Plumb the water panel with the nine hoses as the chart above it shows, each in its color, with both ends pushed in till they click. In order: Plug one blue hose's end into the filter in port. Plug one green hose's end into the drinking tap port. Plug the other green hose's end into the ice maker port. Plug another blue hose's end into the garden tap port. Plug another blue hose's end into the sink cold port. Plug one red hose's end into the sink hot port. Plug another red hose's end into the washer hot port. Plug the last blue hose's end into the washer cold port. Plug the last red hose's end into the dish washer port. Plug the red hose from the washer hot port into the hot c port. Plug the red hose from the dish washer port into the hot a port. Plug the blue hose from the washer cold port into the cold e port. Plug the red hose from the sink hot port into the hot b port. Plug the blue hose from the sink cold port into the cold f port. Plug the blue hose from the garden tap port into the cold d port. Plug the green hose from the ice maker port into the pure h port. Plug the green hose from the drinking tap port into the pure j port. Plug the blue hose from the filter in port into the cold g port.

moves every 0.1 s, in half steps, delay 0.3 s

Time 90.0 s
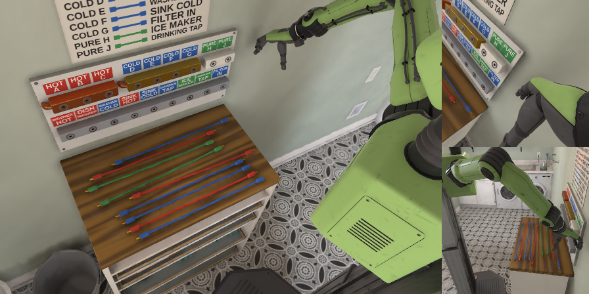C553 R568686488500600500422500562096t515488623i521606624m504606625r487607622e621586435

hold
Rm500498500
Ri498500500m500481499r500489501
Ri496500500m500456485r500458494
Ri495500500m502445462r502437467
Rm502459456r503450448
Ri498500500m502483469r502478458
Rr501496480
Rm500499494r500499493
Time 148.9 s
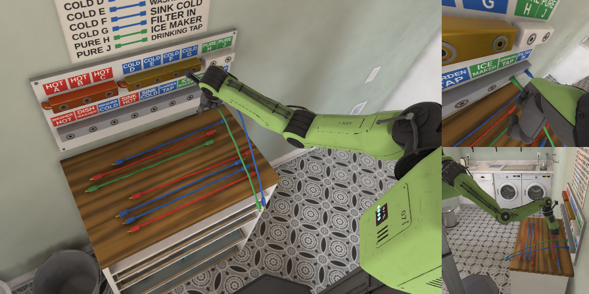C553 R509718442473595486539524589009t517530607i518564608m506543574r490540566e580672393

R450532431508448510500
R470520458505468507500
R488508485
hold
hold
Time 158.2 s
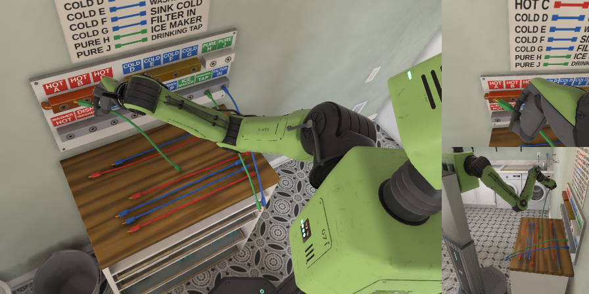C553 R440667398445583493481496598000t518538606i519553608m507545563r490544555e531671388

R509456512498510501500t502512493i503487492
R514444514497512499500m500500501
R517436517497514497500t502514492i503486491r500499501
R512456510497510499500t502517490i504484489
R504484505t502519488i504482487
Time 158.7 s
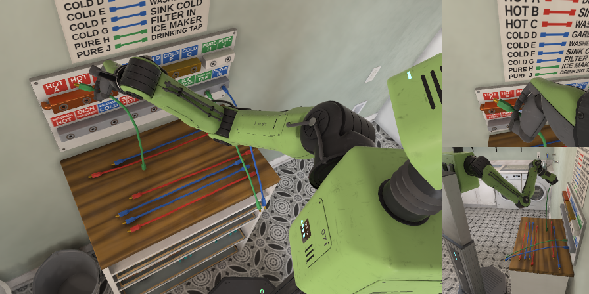C553 R443654401445583497491498600000t518537606i519554609m507546561r489544555e525665390

hold
Rt502514492i503486491m500500499r500501499
Rt502513493i503487492
hold
R502500499m500500501r500499501
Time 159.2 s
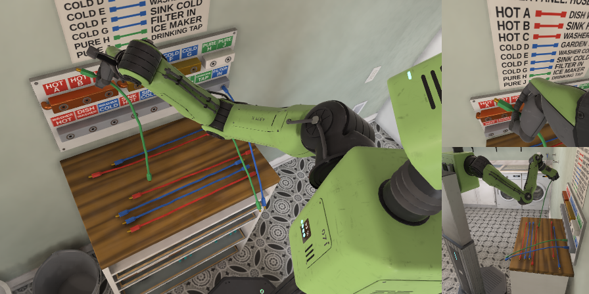C553 R444649403445584498495499600000t518537606i519554609m507545562r489543555e522662391

hold
hold
hold
B498500495
B491500482
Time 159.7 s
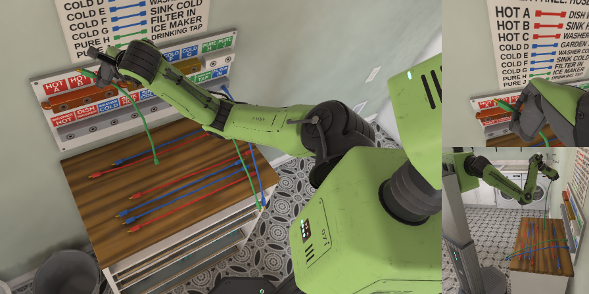C553 R444649403445584498495499600000t518537607i519554609m507545562r489543556e522662391

B482501464
R511496502500500500500 B475501449
B470501442
R509496501 B470501442
B473501447
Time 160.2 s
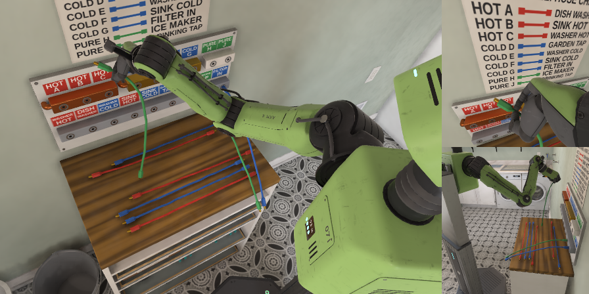C553 R461649416446584504505499600000t518537607i519554609m507545563r489543556e538662397

B481501460
B490500478
R491502499t502514492i503486491
hold
Rt502513493i503487492
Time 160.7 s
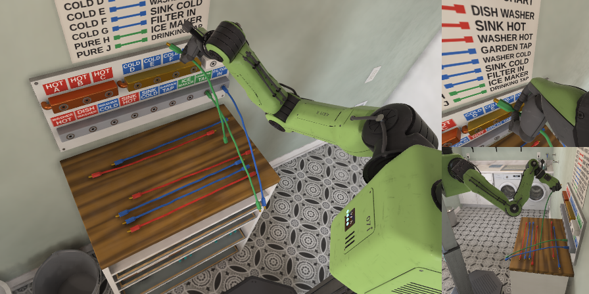C553 R496648434447584513522499598000t518537607i519554609m507545563r489543556e567662403

hold
hold
R490500472496496506500
R473506442490492514500
R461508414486490520500
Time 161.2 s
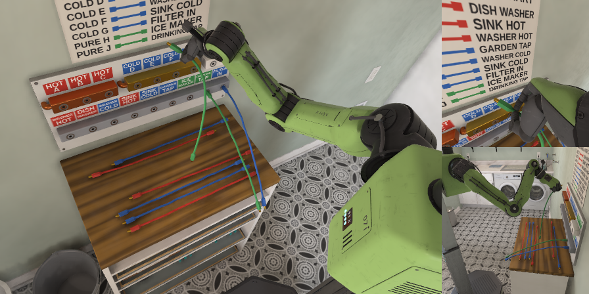C553 R494649434447584513522499598000t518537607i519554609m507545563r489543556e566662403

R456506397483486523500
R462502388479486525500
R468498386477486525500
R473494382473488527500t502516491i504485490
R476490381472488527500t502518488i504483487
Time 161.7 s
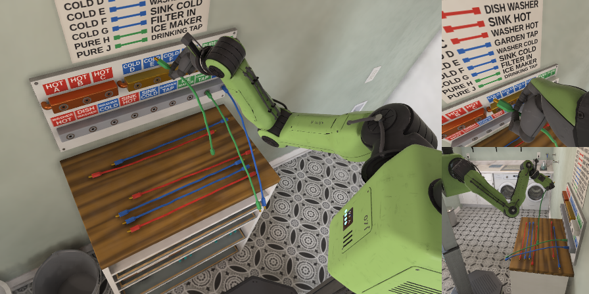C553 R485650411432573496511515598000t518537607i519554609m507545563r489543556e560670390

R484488378469488526500t503520486i505481485
R493486379467490527500t503522484i505479483
R503484380461492527500t504524482i506477481
R511490383456496524500t504525482
R521518399453500512500i506477481
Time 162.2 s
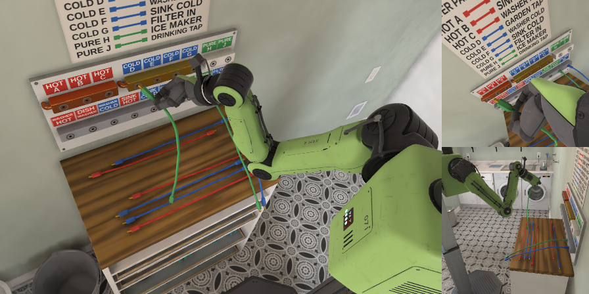C553 R479646379418550472494541591000t518537606i519553608m507545563r489543556e554678367

R529552426457504498500
R531582468472508482500t504525481
R531600508488510472500t503522485i505479484
R534606535499510468500t503521486i505480485
R542602545504510469500t503518489i504483488m500500499r500501499
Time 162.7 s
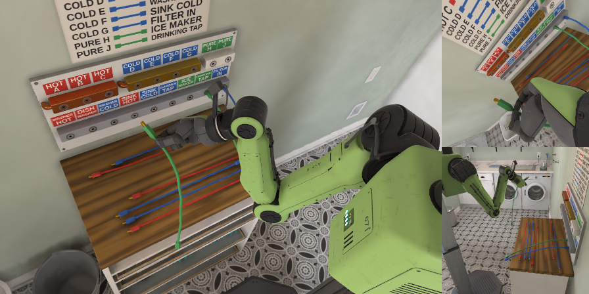C553 R485654357414532460493570571000t517538607i519553608m507545563r489543556e561686345

R552590551506514470500t502514492i503486491
R563580556508518474500t502513493i503487492
R573566561509522478500t502516490i503485489
R581554566510524481500t502514492i503487491m500500501
R587542571513528483500r500499501
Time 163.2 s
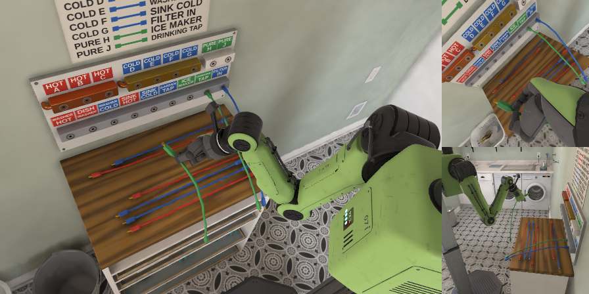C553 R497681369421555471520567572000t517537607i519553609m507545562r489544555e579692355

R590530572514530486500t502515491i503486490
R590520574517532489500
R583514576517530489500
R555520587518528485500t502514492i503487491
R519532595516524479500t502516490i503485489
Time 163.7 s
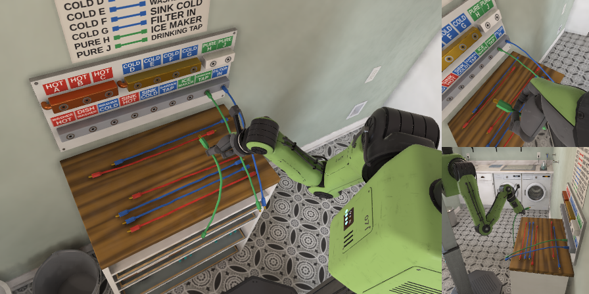C553 R521692389426567498547554570000t517537607i519553609m507545563r489543556e604688373

R485546599509518473500t503519488i504482487
R461552599504514471500t503521486i505480485
R454552595498510471500t504523484i505479483
R454552591494508470500t504525482i506477481
R458548583490506472500t504526481i506476480
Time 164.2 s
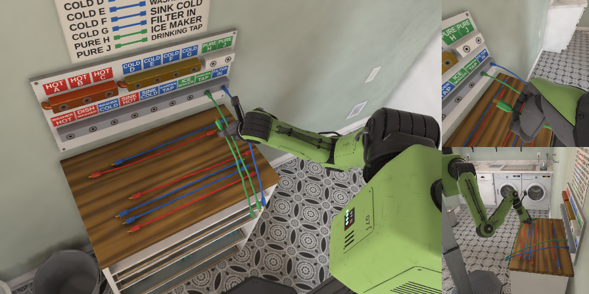C553 R525702414442579519569535563000t517537607i519553609m507545563r489543556e603682387

R460544578486506473500
R461540569483504476500
R463536562482502481500
R467528556487500488500i506476479
R472520553490500495500
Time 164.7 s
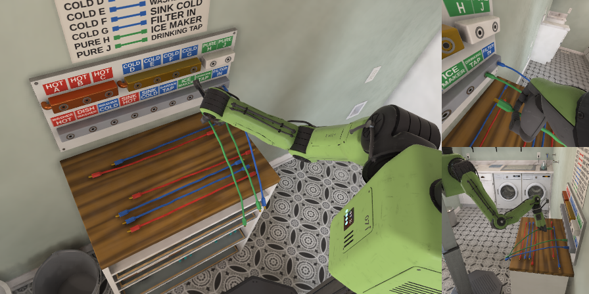C553 R515716436465593513580523556000t517538607i519553609m507545563r489543556e580677391

R480512544
R486506533
R493502517501498502500
Rt504522484i505479483
Rt503518488i504482487m500500498r500501498
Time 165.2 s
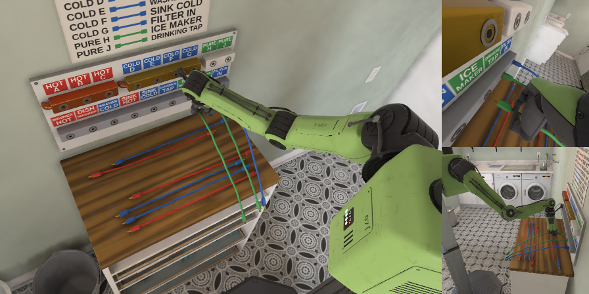C553 R509721449470595505581523554000t517538607i519553609m507545563r489543556e566670394

Rt502514491i503486490
Rt502513492i503486491m500500499r500501499
Rm500500501r500500501
Rt502514492
R497498499
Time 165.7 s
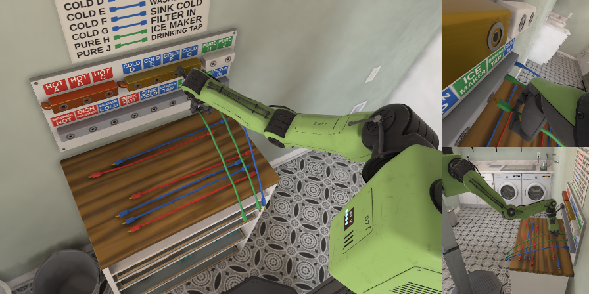C553 R508721450469595505581523554000t517537607i519553609m507545561r489544554e566669395

hold
hold
hold
R500500500
hold
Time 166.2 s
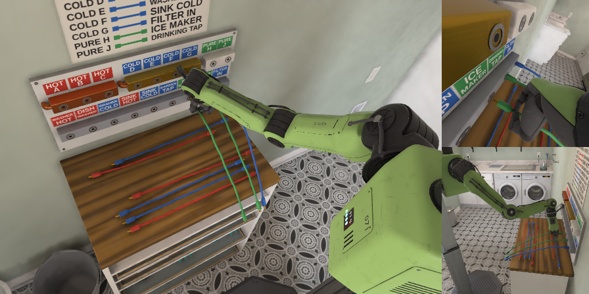C553 R508721450469595505581523554000t517537607i519553609m507545562r489544555e566669394

hold
R502498499
R504498501
R503498503
R499498504
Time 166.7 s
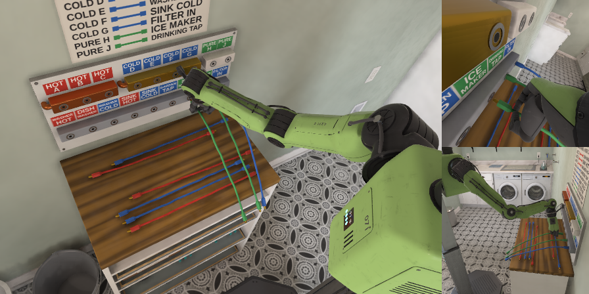C553 R508721450469595505581523554000t517537607i519553609m507545562r489544555e566669394

R498498505
R498500505
R496500506
R494498506
R495498508501500502500
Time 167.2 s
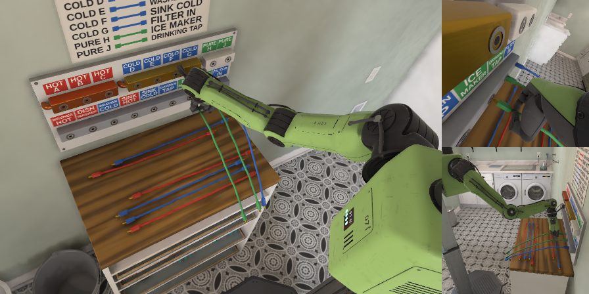C553 R508721451469595505581523554000t517537607i519553609m507545562r489544555e566669395

R495498510
R493498511498500501500
R491498512t502515491i503485490
Rt503518489i504483488m500500501
R494500506501500502500t503520487i504481486
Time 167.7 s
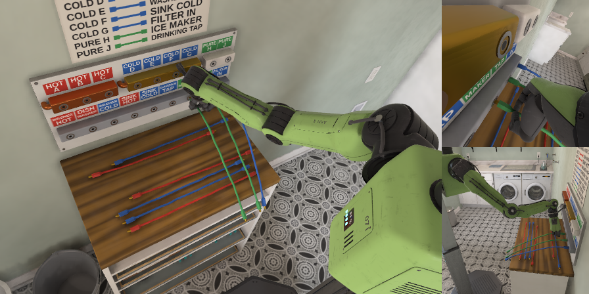C553 R507721453469595505581524554000t517537607i519553609m507545562r489544555e563667396

Rt504522485i505479484
Rt504524482i506478481
Rt504526480i506476479
R498500507
R499500509
R495498515
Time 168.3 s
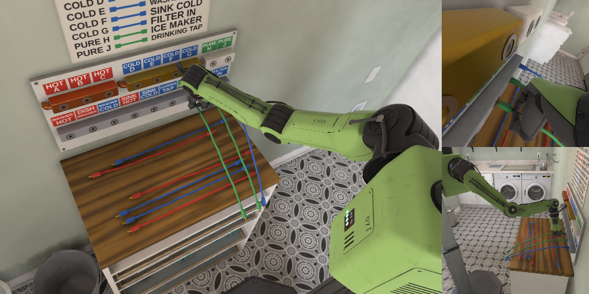C553 R506720453468595505580525554000t517537607i519553609m507545563r489544555e563667396

R488496521499500503500
R485494523
R482492526499500504500
R480492528
R484496525499500503500
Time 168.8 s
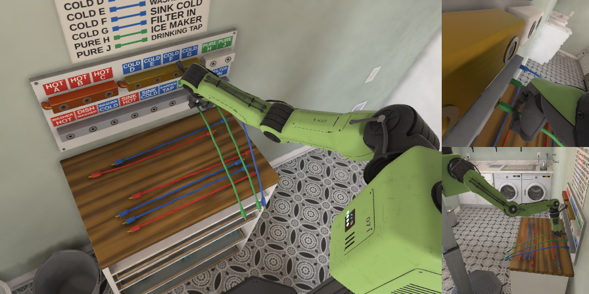C553 R506720454468595504581525554000t517538607i519553609m507545563r489544555e561665396

R484496527
R486500526
R486500526
hold
hold
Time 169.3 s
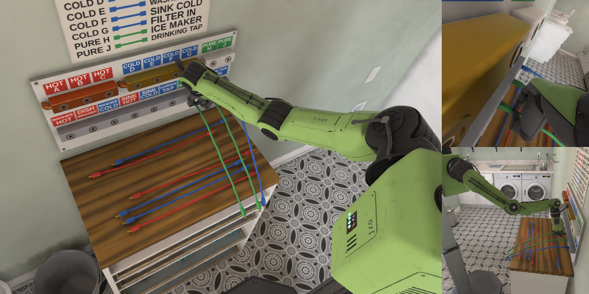C553 R505720455467594503580526553000t517538607i519553609m507545563r489544555e559663397

R495500510502500499500
R504500494t504525481
R506502494501500497500t503519487i504483486m500500502r501498503
Rt501504496i501498495m500499507r501497506
Rt500494501i499509499r500497509
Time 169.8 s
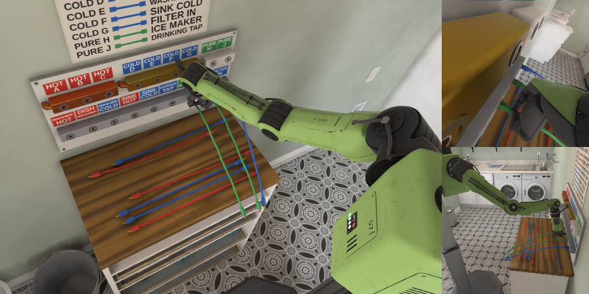C553 R506720455467594505580525554000t517538607i519553609m507545563r489544555e562666396

Rt500491502i498511499r500499508
Rt500491502i499511500m500500502
R501500502t500496499i499504500m500500502r500500502
R500500500m500499504
R499498498t500501499
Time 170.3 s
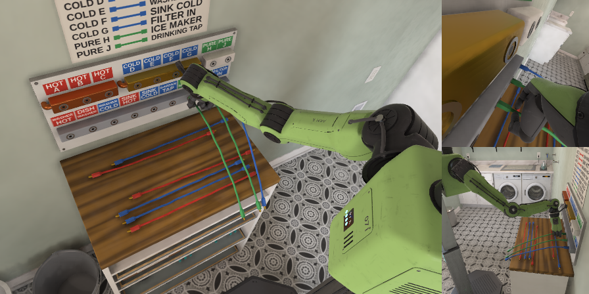C553 R506720454468595505581525554007t517531608i518563608m507544570r490540565e563666396

R503488497i500499500
R508476497501500497500
R512466498503500497500
R514460497503500497500
R514458497503502497500
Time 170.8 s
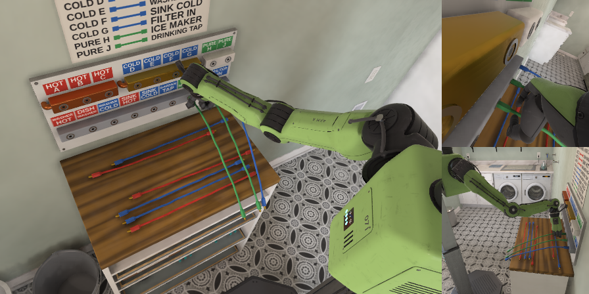C553 R507719454468595505581524554009t517530607i518565608m507543574r490540566e563666396

R512462498502502495500
R508478497
R504492499
hold
hold
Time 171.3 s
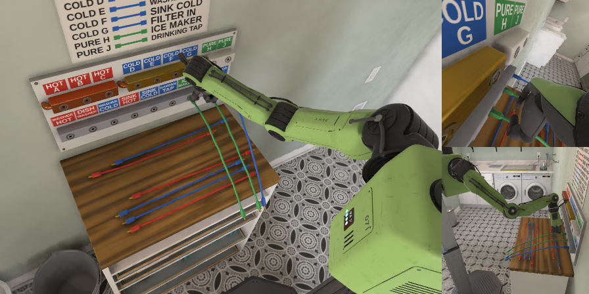C553 R510709454472596508582520554009t517530607i518564608m507543574r490540566e566666398

R490494472499486498500
R480492444497470499500
R470510428496454499500
R459532428494442500500
R453544430494436500500
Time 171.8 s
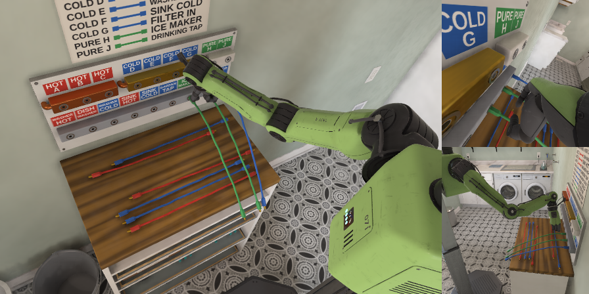C553 R508708448472596504576520562009t517530607i518564608m507543574r490540566e568669397

R453546428496436501500
R455542423498436505500
R456540418500436506500
R459538417502438506500
R463538414503438508500
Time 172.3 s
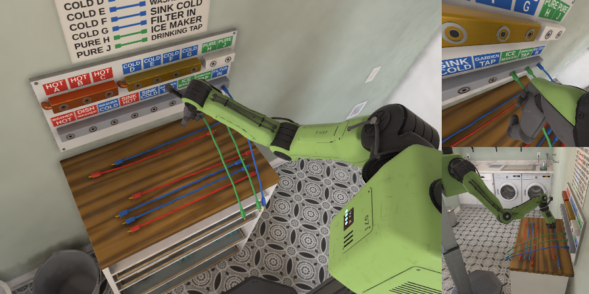C553 R497718428474595485530523592009t517530607i518564608m507543574r490540566e572678386

R466532417505442509500
R471526425505450509500
R481516454504470505500
R493506481
hold
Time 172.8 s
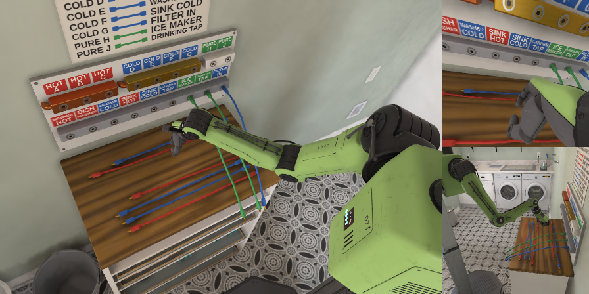C553 R488727406480595476477519595009t517530607i518564608m507543574r490540566e576685374

hold
R500500500 B501500501
B509500505
R500500500 B524500512
R494502502500500500500 B540501520
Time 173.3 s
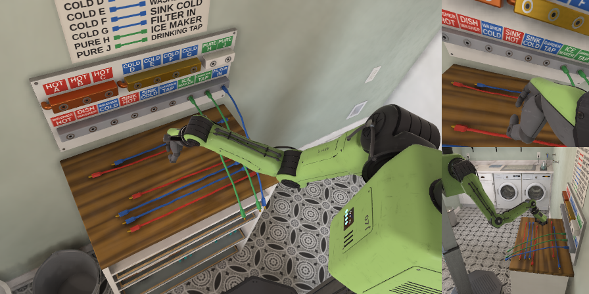C553 R487727404480595475472519594009t517530607i518564608m507543574r490540566e576686373

B549501525
R487506500 B550501525
B543501521
R508496497 B529501515
hold
